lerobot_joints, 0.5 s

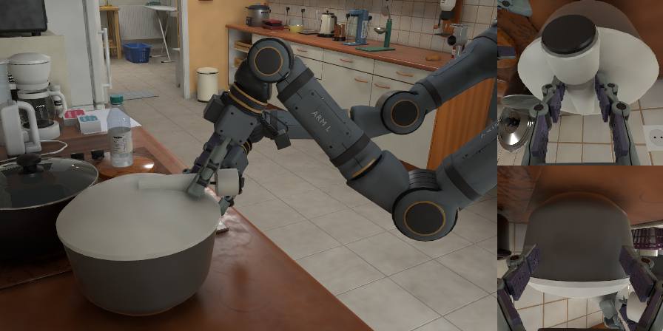R joints 46 -17 41 47 -65 -77, 664 140 958, 23 84 -49, -96 27 0, 97. L joints 33 -2 102 -11 -105 18, 619 239 1059, 48 14 -86, -37 93 -6, 39. Torso joints 762. Camera 350 905 1371, 25 -89 -37, -96 -27 2
{"right_j1.pos": 46.0, "right_j2.pos": -17.0, "right_j3.pos": 41.3, "right_j4.pos": 46.6, "right_j5.pos": -64.9, "right_j6.pos": -76.9, "right_grip.pos": 91, "left_j1.pos": 33.0, "left_j2.pos": -2.4, "left_j3.pos": 102.1, "left_j4.pos": -11.0, "left_j5.pos": -105.4, "left_j6.pos": 17.7, "left_grip.pos": 37, "t1.pos": 762.2}

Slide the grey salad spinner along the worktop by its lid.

{"right_j1.pos": 45.9, "right_j2.pos": -17.0, "right_j3.pos": 41.6, "right_j4.pos": 46.5, "right_j5.pos": -65.0, "right_j6.pos": -76.8, "right_grip.pos": 91, "left_j1.pos": 33.0, "left_j2.pos": -2.2, "left_j3.pos": 101.8, "left_j4.pos": -10.4, "left_j5.pos": -105.5, "left_j6.pos": 17.8, "left_grip.pos": 71, "t1.pos": 762.1}
